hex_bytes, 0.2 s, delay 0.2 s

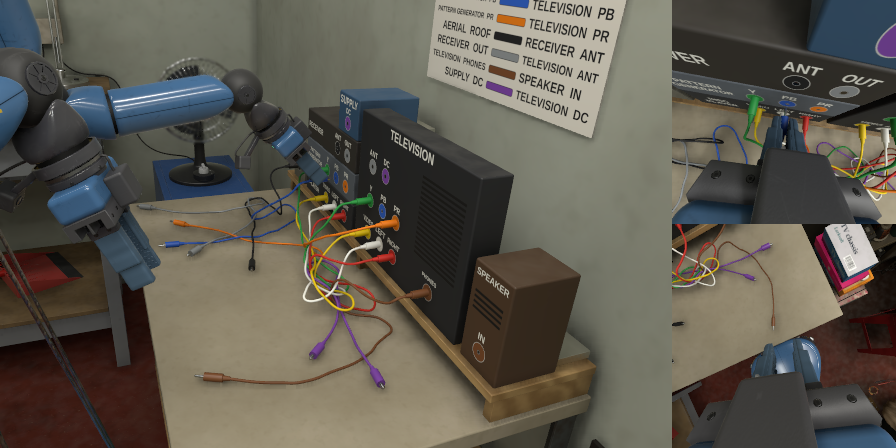R -206 329 554, 42 91 5, 12 0 -99, 27. L -19 382 1029, 60 76 25, 38 1 -93, 10. Base. Camera 1308, 2 43 90, 100 -5 0

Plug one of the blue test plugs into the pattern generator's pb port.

800800800800800800B788607FB84E80180D800FF3800800800
